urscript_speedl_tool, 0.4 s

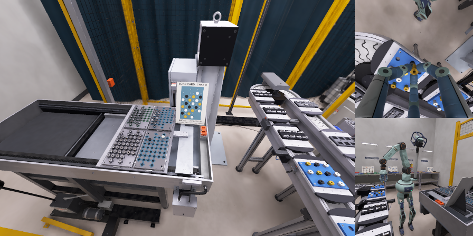R 585 538 38, 0 100 0, -4 0 100, 13, tips 0 -13 146, 13 7 145, -13 7 146. Base. Camera 626, 0 66 75, 100 0 0

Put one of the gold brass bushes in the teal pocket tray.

speedl(in_tool([0.129, 0.205, -0.020, 0.00, 0.01, -0.20]), a=5)
rq_move(255)
set_thumb([0.000, 0.000, 0.000])
set_index([0.000, 0.000, 0.000])
set_middle([0.000, 0.000, 0.000])
set_base([0.000, 0.000, 0.000])
